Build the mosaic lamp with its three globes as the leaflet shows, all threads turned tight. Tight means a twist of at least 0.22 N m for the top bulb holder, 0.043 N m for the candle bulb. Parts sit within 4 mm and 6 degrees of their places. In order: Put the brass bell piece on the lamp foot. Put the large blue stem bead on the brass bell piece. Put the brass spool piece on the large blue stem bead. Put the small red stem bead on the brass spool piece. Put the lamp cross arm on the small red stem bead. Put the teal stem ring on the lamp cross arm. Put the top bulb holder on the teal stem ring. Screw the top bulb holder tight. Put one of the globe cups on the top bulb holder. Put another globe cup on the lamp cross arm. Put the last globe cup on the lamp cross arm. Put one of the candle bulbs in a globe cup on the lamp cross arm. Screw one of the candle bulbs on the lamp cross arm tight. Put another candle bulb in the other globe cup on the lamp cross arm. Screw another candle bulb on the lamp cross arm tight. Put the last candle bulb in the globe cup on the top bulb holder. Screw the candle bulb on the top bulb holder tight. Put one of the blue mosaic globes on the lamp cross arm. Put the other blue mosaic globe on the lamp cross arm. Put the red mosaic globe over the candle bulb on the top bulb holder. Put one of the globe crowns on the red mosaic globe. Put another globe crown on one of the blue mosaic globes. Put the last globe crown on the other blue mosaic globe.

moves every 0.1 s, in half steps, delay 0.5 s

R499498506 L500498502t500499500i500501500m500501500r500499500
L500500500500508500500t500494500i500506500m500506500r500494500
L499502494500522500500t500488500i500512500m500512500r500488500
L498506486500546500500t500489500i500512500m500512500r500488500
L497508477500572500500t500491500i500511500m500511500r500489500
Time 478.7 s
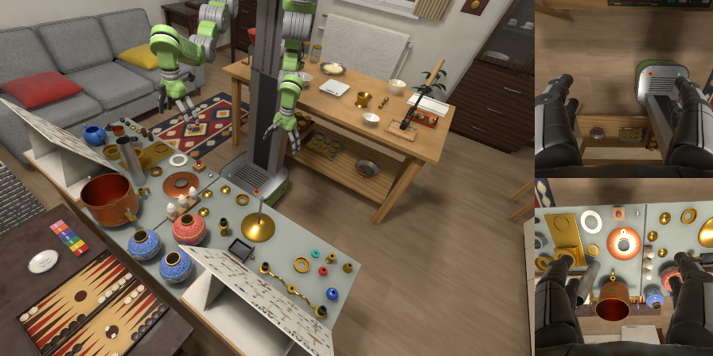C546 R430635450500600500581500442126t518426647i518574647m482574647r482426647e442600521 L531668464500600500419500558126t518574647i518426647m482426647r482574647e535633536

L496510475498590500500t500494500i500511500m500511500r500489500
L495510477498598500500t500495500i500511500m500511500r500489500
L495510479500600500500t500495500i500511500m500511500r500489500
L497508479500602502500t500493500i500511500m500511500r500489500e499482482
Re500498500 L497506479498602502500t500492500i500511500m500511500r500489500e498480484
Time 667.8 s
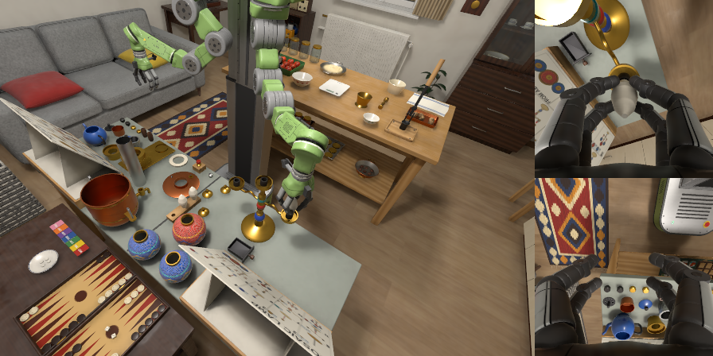C546 R351675579500600500587500451065t518460646i518540646m482540646r482460646e423631561 L535659373500600502593500537011t519514645i518487646m482487646r482514645e519612446

L500496502498618500500
L500496502500618500500e499498504
L500496502500618500500
L500496502500618500500e499500504
L500496502498618500500
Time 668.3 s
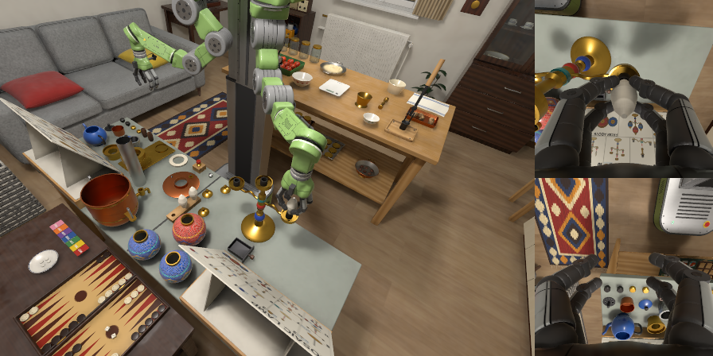C546 R351675579500600500587500451065t518460646i518540646m482540646r482460646e423631561 L535660374501600501578500437011t519514645i518486646m482487646r482514645e518608448

L500496502498608500500t499494498i501511496m501510496r501491497e501504504
L500496502500592500500
L500496502500564500500
L500496502500530500500
hold
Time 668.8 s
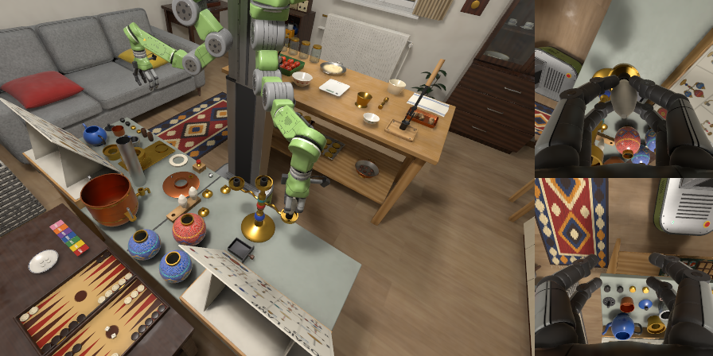C546 R351675579500600500587500451065t518460646i518540646m482540646r482460646e423631561 L535660374501600500483500401011t519513645i518486646m482487646r482514645e518606449

hold
L500494502t499497498
Lt499500499i500506497m500503498r500496498
Lt499507501i500497500m500493500r500504500
L500490500t499506502m500493501r500504501
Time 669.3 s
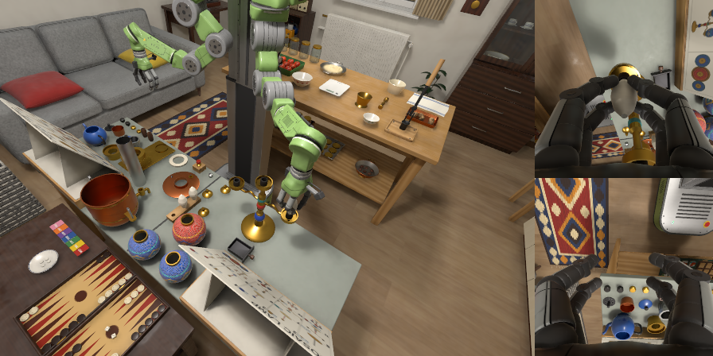C546 R351675579500600500587500451065t518460646i518540646m482540646r482460646e423632561 L535660374501600499425500434010t520512645i518486646m482489645r482514645e518606450

L500476500t499512502i500491501m500486502r500510502
L500464502t499510501i500489501m500487501r500512501
L495452505t499506500i500492500m500491500r500508500
L489442504i500497500m500497500r500503500
L473436504
L455438503m500501500
L435450504
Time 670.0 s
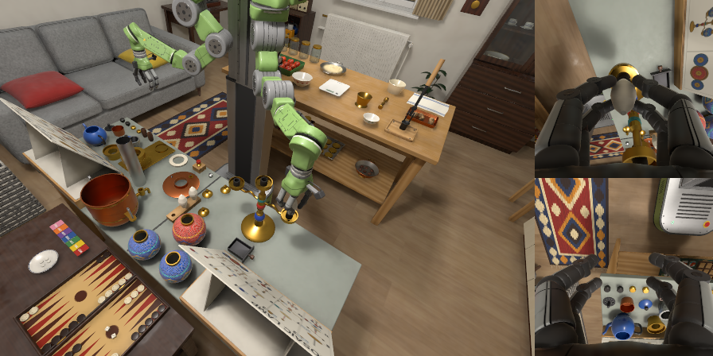C546 R351675579500600500587500451065t518460646i518540646m482540646r482460646e423632561 L535658373501600498424500435022t520519646i518482646m482482646r482518646e518605449

L418464508
L399488515500496500500
L386504521500488502500
L383522527502472502500
L386532529502458500500
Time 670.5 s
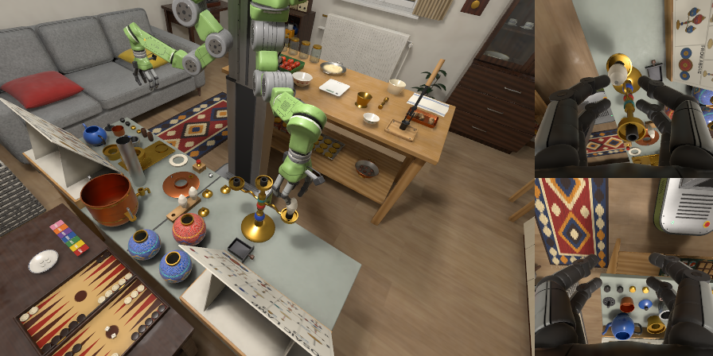C546 R351675579500600500587500451065t518460646i518540646m482540646r482460646e423632561 L530644374501600498424500435035t519525647i518474647m482474647r482526647e516597449

L390544534502448500500
L393550537500440502500
L397556541500434502500
L401560542502430502500
L403564542502428502500
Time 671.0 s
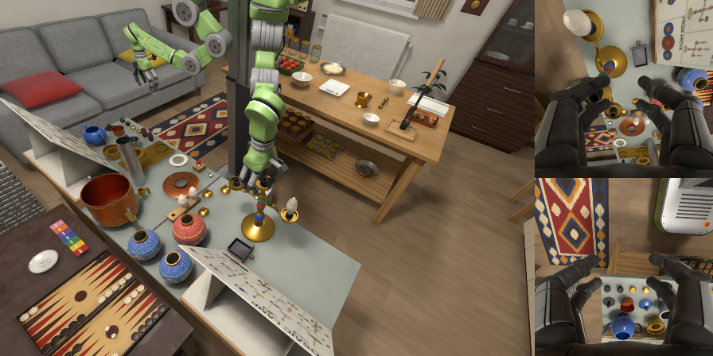C546 R350675579500600500587500451065t518460646i518540646m482540646r482460646e423632561 L500642378501600498434500425035t519525647i518474647m482474646r482526647e502601454

L404566544500428502500
L408568547500428502500
L410568547500430502500
L410570547500434502500
L412570545500440502500
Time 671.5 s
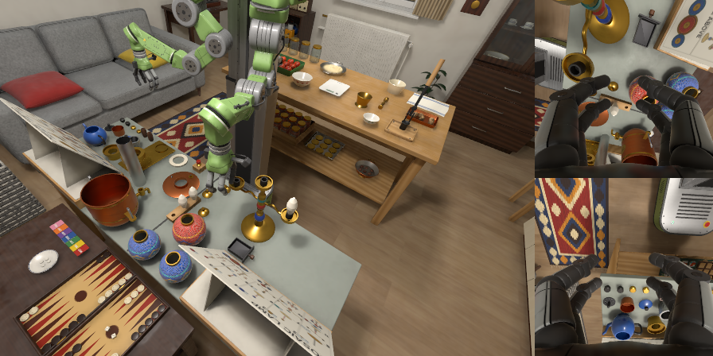C546 R350675579500600500587500451065t518460646i518540646m482540646r482460646e423632561 L473657387501600500485500401035t519525647i518474647m482474646r482526647e492616459

L420566545499450504500
L431558540499460504500
L449544531500472502500
L464528521500484502500
L484514510500492502500
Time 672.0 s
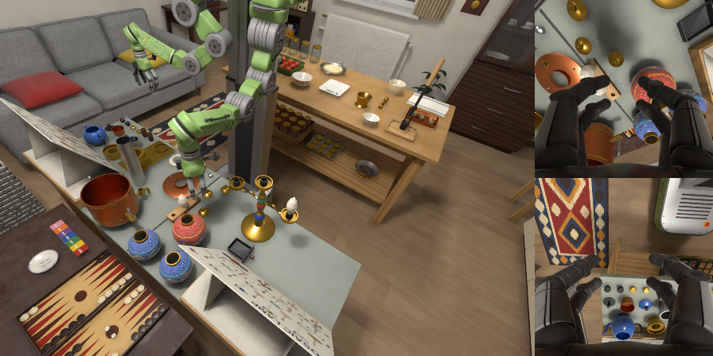C546 R350675579500600500587500451065t518460646i518540646m482540646r482460646e423632561 L448675399501600500546499411035t519525647i518474647m482474646r482526647e483632465

L495504503
hold
hold
hold
hold
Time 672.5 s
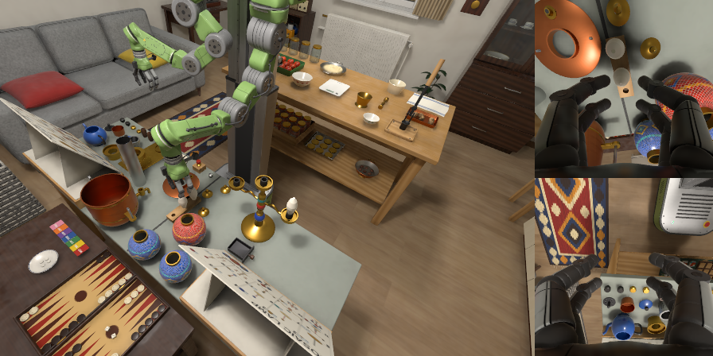C546 R350675579500600500587500451065t518460646i518540646m482540646r482460646e423632561 L434687407501600500567500426035t519525647i518474647m482474646r482526647e479637468

L504500499
hold
L504498501
hold
hold
L502516500
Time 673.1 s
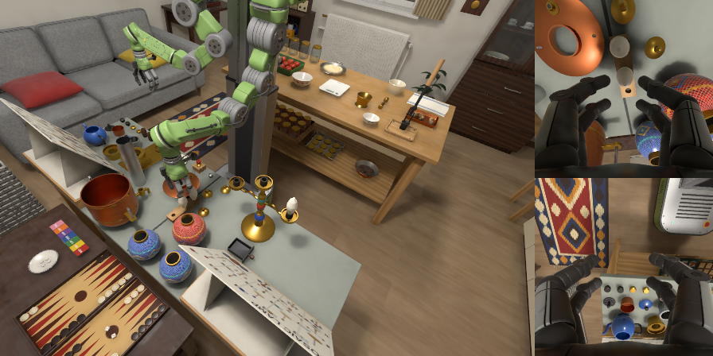C546 R350675579500600500587500451065t518460646i518540646m482540646r482460646e423632561 L433688407500600500568500427035t519525647i518474647m482474646r482526647e479638468

L502536500
L500548502
L500552502
L502550502498500502500
L502544500
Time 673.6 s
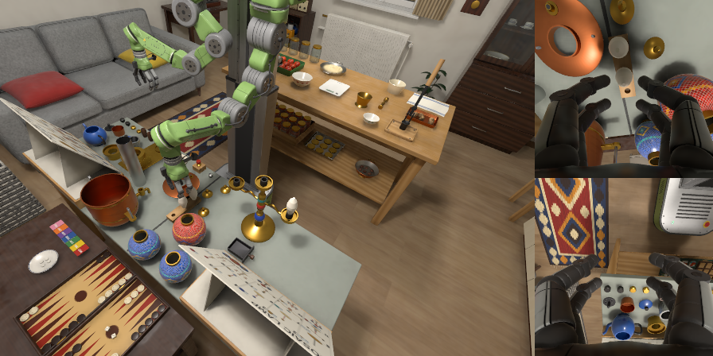C546 R350675579500600500587500451065t518460646i518540646m482540646r482460646e423632561 L434688407500600500568500427035t519525647i518474647m482474646r482526647e479638468

L502534500
L502526502t500497500i500503500m500503500r500497500
L502516502t500492500i500508500m500508500r500491500
L502506500t500488500i500512500m500512500r500488500
Lt500488500i500512500m500512500r500488500
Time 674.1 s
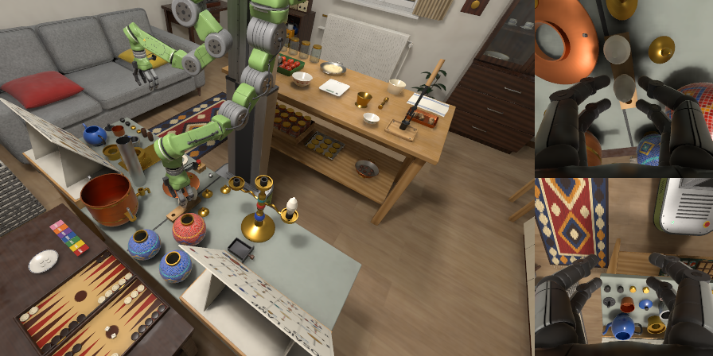C546 R350675579500600500587500451065t518460646i518540646m482540646r482460646e423632561 L433702407500600500568500427035t519525647i518474647m482474646r482526647e479642469

Lt500498499i500504499m500503499r500496499
Lt500494497i500510495m500511495r500489495
Lt500488494i500518491m500519491r500481491
Lt500486493i500520490m500521490r500478489
Li500519492m500519492r500479490
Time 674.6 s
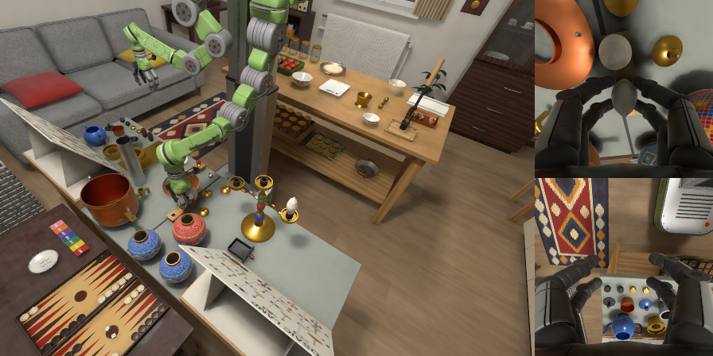C546 R350675579500600500587500451065t518460646i518540646m482540646r482460646e423632561 L433706407500600500568500427017t519516647i518483647m482482647r482517647e479643469

Lt499488495i500518492
Lt499489495
hold
L502490502
L502482502
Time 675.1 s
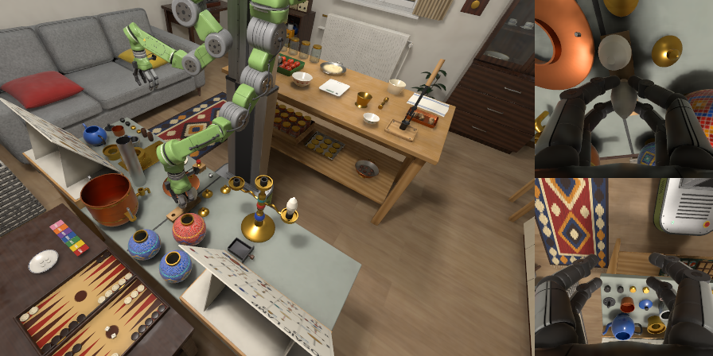C546 R350675579500600500587500451065t518460646i518540646m482540646r482460646e423632561 L433706407500600500568500427008t519511645i518487645m482487645r482513645e479643469

L502478500
L502478500
L502478500
L504476499500496498500
L513468494500482500500
L524458491500466500500
